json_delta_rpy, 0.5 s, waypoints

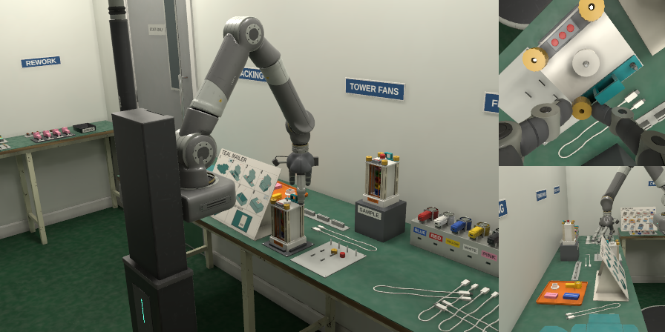R 500 -16 199, 0 0 -100, 68 73 0, 19, tips 0 -23 176, 30 124 157, 0 20 179, -30 121 160. Base. Camera -709 -1259 881, 59 75 -31, 78 -63 -4

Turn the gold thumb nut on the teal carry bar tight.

{"arm": {"position": {"x": 0.5, "y": 0.0, "z": -0.6}, "rotation": {"roll": 0.1, "pitch": 0.3, "yaw": -49.1}, "grip": 0.01, "thumb": {"thumb_x": 0.0, "thumb_y": 9.5, "thumb_z": -3.4}, "index": {"index_x": 0.0, "index_y": -10.3, "index_z": 7.9}, "middle": {"middle_x": 0.0, "middle_y": -15.0, "middle_z": -6.0}, "ring": {"ring_x": 0.0, "ring_y": -9.2, "ring_z": 7.0}}, "base": {"forward": -0.2, "left": 0.0, "turn_left": 0.0}}
